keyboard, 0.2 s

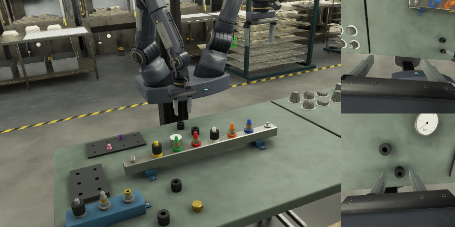R 19 516 1158, 0 100 0, -94 0 -35, 50. L 355 251 1233, 0 100 0, -94 0 -35, 110. Base. Camera 1437, -3 41 91, 100 7 0

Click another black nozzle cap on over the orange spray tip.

R> a8 f17 w16
